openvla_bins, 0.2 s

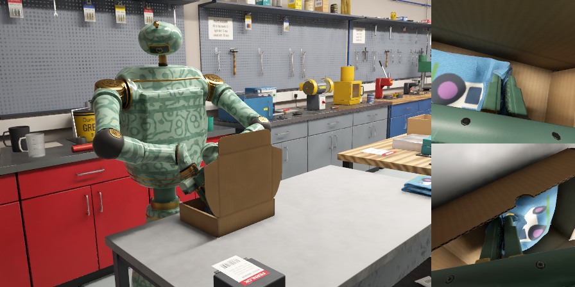R -21 213 1396, 54 83 11, 69 -52 51, 6. L 56 227 1310, 33 91 -26, -76 9 -64, 8. Base. Camera 525, -4 -98 -19

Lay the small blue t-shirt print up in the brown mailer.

127 133 128 130 128 127 9 127 133 127 128 128 128 12 128 128 128
